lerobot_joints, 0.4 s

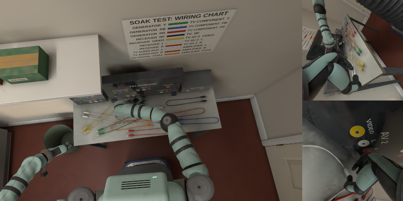R joints 90 7 -93 56 100 -126 145, 547 -37 18, -21 -36 -91, 79 -60 6, 9, tips 14 24 90, 15 55 91, 5 36 62. L joints 78 126 -105 131 153 -24 -105, 343 398 123, 39 12 -91, -30 95 0, 9, tips 15 -24 91, 15 -55 91, 5 -36 62. Torso joints 200. Base. Camera 224 -50 1218, 28 -4 -96, -12 -99 0
{"right_j1.pos": 89.7, "right_j2.pos": 7.5, "right_j3.pos": -92.7, "right_j4.pos": 55.8, "right_j5.pos": 99.5, "right_j6.pos": -125.6, "right_j7.pos": 145.2, "right_grip.pos": 11, "right_thumb_x.pos": 14.5, "right_thumb_y.pos": 24.4, "right_thumb_z.pos": 90.3, "right_index_x.pos": 14.9, "right_index_y.pos": 54.7, "right_index_z.pos": 91.2, "right_middle_x.pos": 4.6, "right_middle_y.pos": 36.4, "right_middle_z.pos": 62.5, "left_j1.pos": 77.7, "left_j2.pos": 126.3, "left_j3.pos": -104.5, "left_j4.pos": 130.7, "left_j5.pos": 152.8, "left_j6.pos": -24.2, "left_j7.pos": -105.3, "left_grip.pos": 11, "left_thumb_x.pos": 14.8, "left_thumb_y.pos": -24.3, "left_thumb_z.pos": 90.6, "left_index_x.pos": 14.6, "left_index_y.pos": -54.5, "left_index_z.pos": 91.3, "left_middle_x.pos": 5.2, "left_middle_y.pos": -36.4, "left_middle_z.pos": 62.3, "t1.pos": 200.0, "forward.pos": 0.0, "left.pos": 0.0, "turn_left.pos": 0.0}

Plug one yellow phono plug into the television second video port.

{"right_j1.pos": 87.6, "right_j2.pos": 4.5, "right_j3.pos": -93.5, "right_j4.pos": 51.4, "right_j5.pos": 96.9, "right_j6.pos": -123.5, "right_j7.pos": 144.6, "right_grip.pos": 11, "right_thumb_x.pos": 14.5, "right_thumb_y.pos": 24.4, "right_thumb_z.pos": 90.3, "right_index_x.pos": 14.8, "right_index_y.pos": 54.8, "right_index_z.pos": 91.2, "right_middle_x.pos": 4.5, "right_middle_y.pos": 36.4, "right_middle_z.pos": 62.6, "left_j1.pos": 77.7, "left_j2.pos": 126.2, "left_j3.pos": -104.5, "left_j4.pos": 130.7, "left_j5.pos": 152.8, "left_j6.pos": -24.2, "left_j7.pos": -105.2, "left_grip.pos": 11, "left_thumb_x.pos": 14.7, "left_thumb_y.pos": -24.0, "left_thumb_z.pos": 90.6, "left_index_x.pos": 14.4, "left_index_y.pos": -54.7, "left_index_z.pos": 91.3, "left_middle_x.pos": 4.9, "left_middle_y.pos": -36.5, "left_middle_z.pos": 62.8, "t1.pos": 200.0, "forward.pos": 0.0, "left.pos": 0.0, "turn_left.pos": 0.0}
